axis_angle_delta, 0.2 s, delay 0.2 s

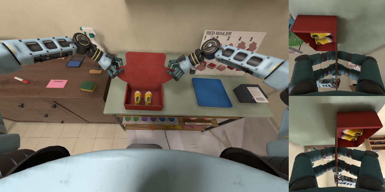R 522 -101 171, 1 70 -71, -100 3 2, 0, tips 19 -8 108, 19 7 108, -19 7 108, -19 -8 108. L 528 154 171, -2 -71 -71, 100 -2 -1, 0, tips 19 6 108, 19 -7 108, -19 -7 108, -19 6 108. Base. Head 0 59. Camera 127 38 576, 52 -2 -86, 1 -100 3

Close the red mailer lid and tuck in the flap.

right position: -0.9 0.3 -0.2; rotation: -0.04 -0.01 -1.00 25.1; thumb: 0.0 1.0 -0.7; index: 0.0 -1.3 -1.2; middle: 0.0 -1.6 -1.4; ring: 0.0 1.5 -1.3
left position: -1.1 -0.3 -0.3; rotation: 0.04 0.02 1.00 24.6; thumb: 0.0 -1.0 -0.8; index: 0.0 1.5 -1.3; middle: 0.0 1.4 -1.2; ring: 0.0 -1.4 -1.3
base: 0.0 0.0 0.0
